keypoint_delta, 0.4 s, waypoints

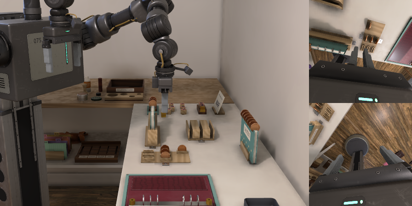R -283 228 1202, 0 100 0, -53 0 -85, 110. L 36 406 1325, 0 100 1, 0 1 -100, 16. Camera 570, 0 28 96, 100 0 0

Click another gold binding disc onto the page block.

R500500499500500501500500501 L504580470502500500502500500
